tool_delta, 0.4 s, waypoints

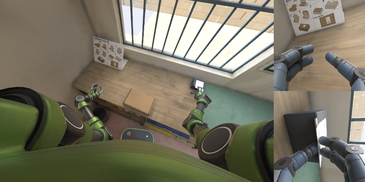R 655 842 473, 42 26 87, 10 -97 24, 0, tips 0 -7 145, 12 7 146, -12 7 146. L -374 765 457, 4 31 95, 85 48 -19, 20, tips 0 19 145, 12 -18 147, -12 -18 147. Base. Camera 925, 0 88 47, 100 0 0

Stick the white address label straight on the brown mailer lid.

R498541496507500500501t500500500i500502500m500502500 L500500499500500500490t500493499i500505499m500506499 B500500500
